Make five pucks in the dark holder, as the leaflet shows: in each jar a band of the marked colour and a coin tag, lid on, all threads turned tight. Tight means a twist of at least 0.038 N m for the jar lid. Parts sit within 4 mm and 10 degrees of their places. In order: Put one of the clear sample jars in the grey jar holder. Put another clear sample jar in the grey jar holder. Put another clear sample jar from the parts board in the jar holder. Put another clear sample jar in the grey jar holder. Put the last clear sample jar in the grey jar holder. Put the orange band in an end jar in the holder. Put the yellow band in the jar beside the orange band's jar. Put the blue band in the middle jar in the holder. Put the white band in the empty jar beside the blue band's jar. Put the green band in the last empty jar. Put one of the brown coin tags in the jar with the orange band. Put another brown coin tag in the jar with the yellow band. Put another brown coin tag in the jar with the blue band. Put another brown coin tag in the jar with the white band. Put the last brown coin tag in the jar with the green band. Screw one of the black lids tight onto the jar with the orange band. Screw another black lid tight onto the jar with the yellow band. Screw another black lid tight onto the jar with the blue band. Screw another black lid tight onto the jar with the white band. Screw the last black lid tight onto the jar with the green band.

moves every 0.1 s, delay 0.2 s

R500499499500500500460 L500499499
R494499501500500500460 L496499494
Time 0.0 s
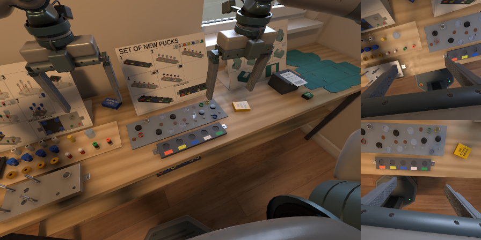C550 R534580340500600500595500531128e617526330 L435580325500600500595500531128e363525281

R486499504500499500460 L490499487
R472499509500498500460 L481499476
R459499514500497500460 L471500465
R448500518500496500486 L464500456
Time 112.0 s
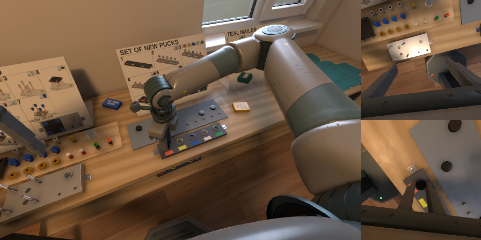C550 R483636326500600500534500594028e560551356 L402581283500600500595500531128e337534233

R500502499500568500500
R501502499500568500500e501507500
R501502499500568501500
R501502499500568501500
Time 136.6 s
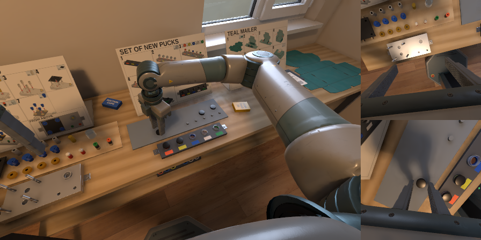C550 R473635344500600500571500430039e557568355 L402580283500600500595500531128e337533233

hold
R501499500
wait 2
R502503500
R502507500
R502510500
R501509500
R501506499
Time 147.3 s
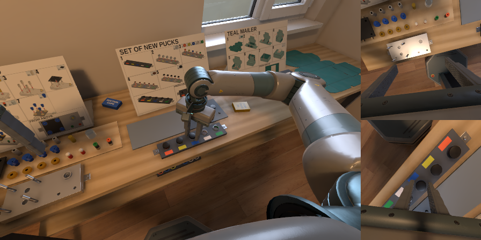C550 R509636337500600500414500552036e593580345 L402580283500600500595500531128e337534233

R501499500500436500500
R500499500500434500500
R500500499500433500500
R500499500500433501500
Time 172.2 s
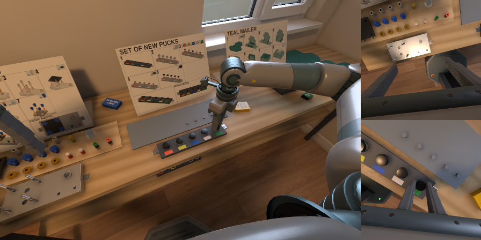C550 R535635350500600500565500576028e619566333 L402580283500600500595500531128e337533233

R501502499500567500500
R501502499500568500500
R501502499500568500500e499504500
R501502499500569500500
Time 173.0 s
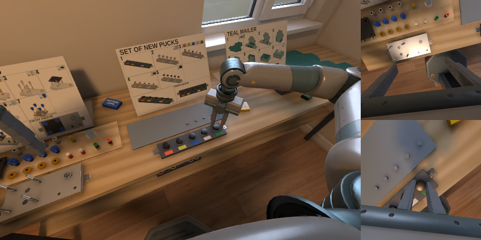C550 R536636350500600500584500445028e619569333 L402580283500600500595500531128e337534233

R500502499500569500500
R500502499500569500500
R500502499500569500500
R500502499500569500500e499504500
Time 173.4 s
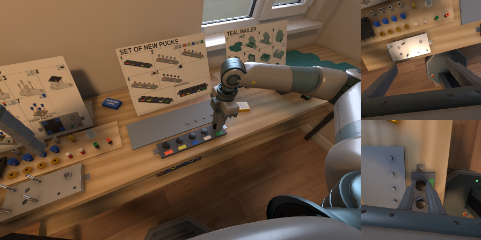C550 R535635350500600500519500402028e619570333 L402580283500600500595500531128e337534233

R500502498500569500500
R500502498500569500500
R500502498500569500500
R500502499500569500500
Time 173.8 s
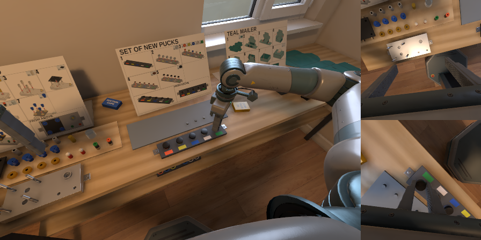C550 R535636350500600500442500419028e618572332 L402580283500600500595500531128e337534233

R500502499500569500500e499505500
R500502499500569500500
R501502499500569500500
R501502499500569500500
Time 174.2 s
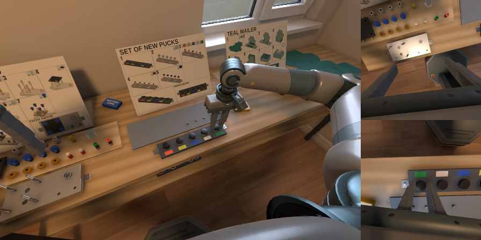C550 R535636350500600500401500485028e618574332 L402580283500600500595500531128e337534233

R501502499500565500500
R501502499500546500500
R501502499500525500500
hold
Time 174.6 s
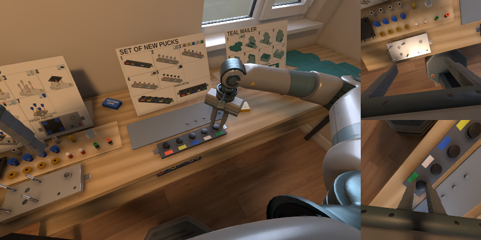C550 R535636350500600500420500560028e618575332 L402580283500600500595500531128e337534233

hold
hold
hold
R501500499
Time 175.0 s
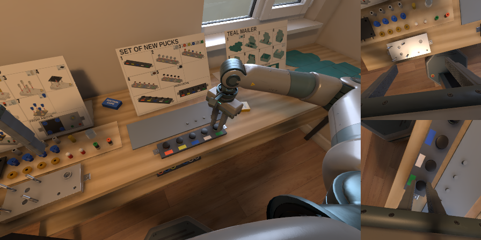C550 R535636350500600501435499576028e618576332 L402580283500600500595500531128e337534233

R501499499500500500510e500496501
R501499499500500500508
hold
hold
R500499499500496500500
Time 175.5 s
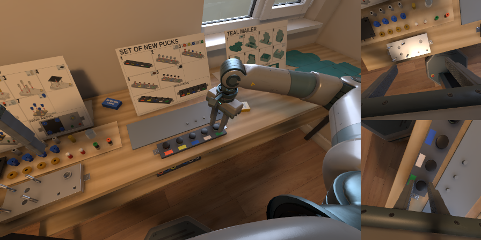C550 R535636349500600500435500576036e618575331 L402580283500600500595500531128e337533233

R500499499500478500500
R500499499500458500500
R500499500500443500500
R501499500500436500500
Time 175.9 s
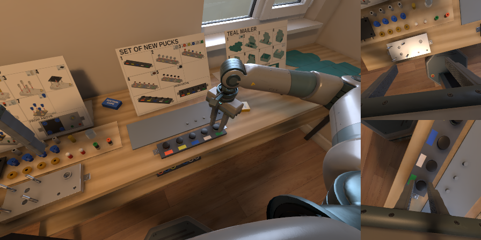C550 R535636349500600500430500571036e618575332 L402580283500600500595500531128e337533233

R501499499500434500500
R501499499500434500500e499494502
R500499499501434500500
R500499500501434500500
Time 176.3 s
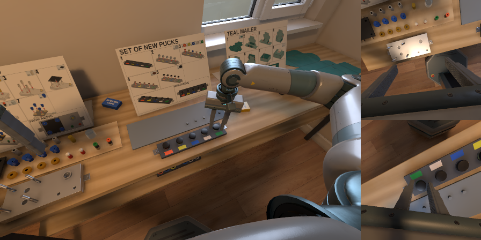C550 R535636350500600500400500509036e618574332 L402580283500600500595500531128e337533233

R500499499500434500500
R500499499500437500500
R500500499500455500500
R500500500500476500482
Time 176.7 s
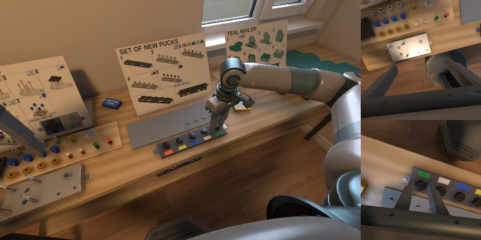C550 R535635350500600500423500437036e618572332 L402580283500600500595500531128e337533233

hold
hold
hold
R500499499500502500500
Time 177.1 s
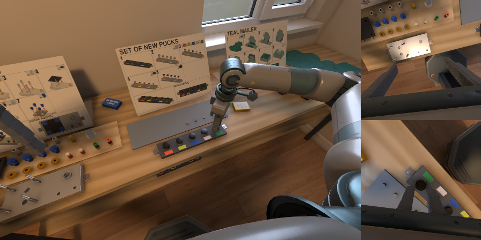C550 R535636350500600500453500412028e618572332 L402580283500600500595500531128e337533233

R500502498500511500500e501500500
R500504498500523500500
R499504498500541500500
R498504498500556500500
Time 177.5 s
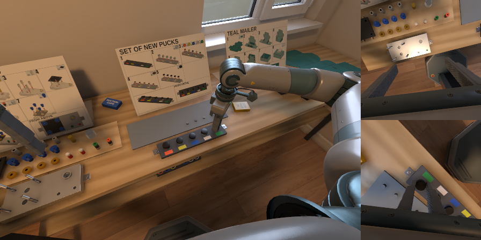C550 R535636350500600500447500415028e618572332 L402580283500600500595500531128e337534233

R497504498500566501500e496506501
R497504499500569501500e496506501
R497504500500570501500e496506501
R497504501500571501500e498507500
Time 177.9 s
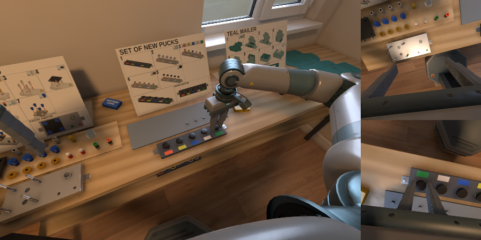C550 R535636350501600501407501463028e618573333 L402580283500600500595500531128e337534233

R498503502500571501500
R499503503500568501500
R499503502500554501500
R499503502501536501500
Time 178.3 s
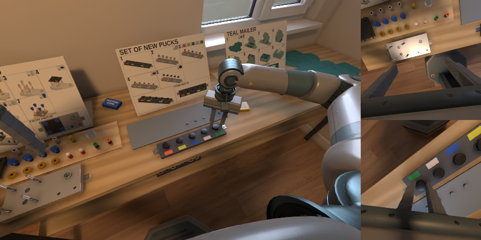C550 R535636350501600500410501543028e617575333 L402580283500600500595500531128e337534233

R499503502501519501500
R499503502501509501500
hold
hold
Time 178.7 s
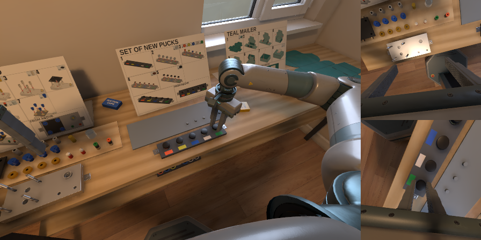C550 R535636350500600499434501575028e617576333 L402580283500600500595500531128e337534233

hold
R501501500
R502499499501500500510
R502499498501500500508
hold
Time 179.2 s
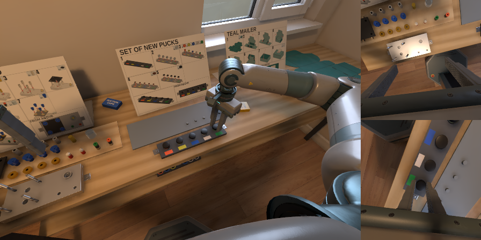C550 R535636350500600499435501576028e617576333 L402580283500600500595500531128e337534233

R501498498
R500497499
R500490499
R500481499
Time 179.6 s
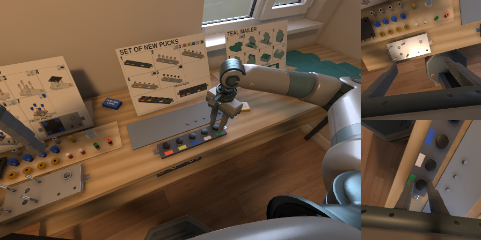C550 R535636350500600500435500576036e618576332 L402580283500600500595500531128e337534233

R501466499
R502454499500500500534
R504444499
R508442499e501471504
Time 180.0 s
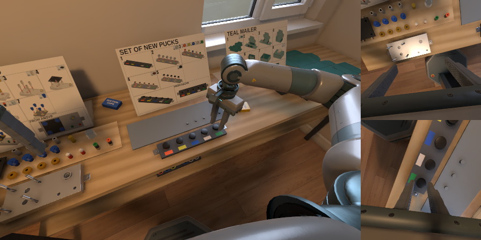C550 R535632350500600500435500576036e618574332 L402580283500600500595500531128e337534233

R517450498
R524462497
R526478497
R523489498
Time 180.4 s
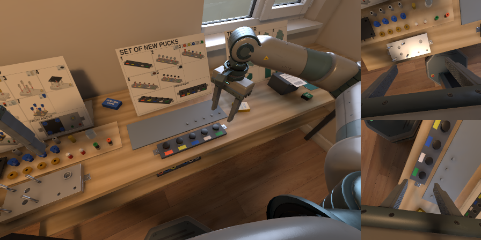C550 R537614350500600500435500576070e619565333 L402580283500600500595500531128e337534233

R515497498
hold
hold
R501499499
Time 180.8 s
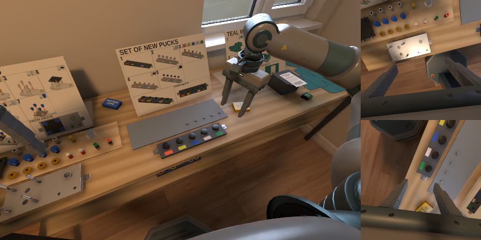C550 R545607349500600500435500576070e625562328 L402580283500600500595500531128e336534233

hold
hold
hold
hold
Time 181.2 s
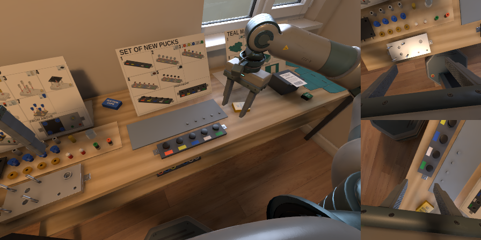C550 R546607349500600500435500576070e625562328 L402580283500600500595500531128e337534233

hold
hold
hold
hold
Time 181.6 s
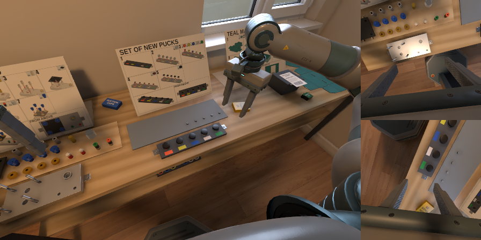C550 R546607349500600500435500576070e625562328 L402580283500600500595500531128e337534233

done
